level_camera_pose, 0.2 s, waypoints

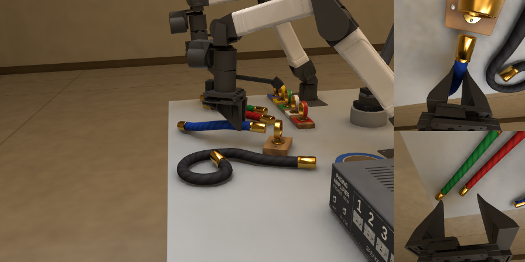R 51 256 1330, 5 100 -2, 11 -3 -99, 75. L 97 327 955, -4 100 1, -39 0 -92, 22. Camera 383, -2 33 94, 100 5 0
R513564583505600498511497401075 L524582489496600501461500408022

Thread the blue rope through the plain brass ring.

L526581487497600501462500407012
